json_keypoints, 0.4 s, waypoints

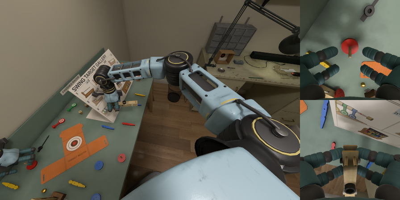R 539 -71 111, 0 0 -100, 91 -41 0, 14, tips 19 -14 108, 19 16 109, -19 17 109, -19 -17 108. L 502 402 41, 0 0 -100, 3 -100 0, 37, tips 19 27 111, 19 -27 112, -19 -27 111, -19 27 111. Base. Head -32 50. Camera 120 -39 616, 54 -34 -77, -53 -85 0
{"right": {"points": [539.1, -70.9, 231.5, 523.4, -64.1, 111.5, 554.3, -78.0, 111.4], "thumb": [18.6, -14.5, 108.3], "index": [18.6, 15.6, 108.5], "middle": [-18.6, 17.0, 108.9], "ring": [-18.6, -16.9, 108.4]}, "left": {"points": [503.0, 401.9, 161.1, 503.3, 373.2, 41.2, 501.6, 430.3, 41.1], "thumb": [18.6, 26.8, 111.1], "index": [18.6, -26.5, 111.6], "middle": [-18.6, -27.2, 111.5], "ring": [-18.6, 26.9, 111.4]}, "base": [0.0, 0.0, 0.000], "head": [-0.556, 0.872]}

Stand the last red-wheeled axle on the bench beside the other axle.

{"right": {"points": [538.9, -71.1, 231.7, 524.4, -64.8, 111.7, 552.9, -77.6, 111.7], "thumb": [18.6, -13.5, 108.3], "index": [18.6, 14.4, 108.1], "middle": [-18.6, 12.2, 106.2], "ring": [-18.6, -12.7, 105.5]}, "left": {"points": [505.3, 402.3, 109.4, 505.8, 373.8, -10.6, 504.1, 430.9, -10.6], "thumb": [18.6, 27.8, 111.7], "index": [18.6, -26.5, 111.7], "middle": [-18.6, -27.4, 111.5], "ring": [-18.6, 26.9, 111.5]}, "base": [0.1, -0.1, 0.000]}
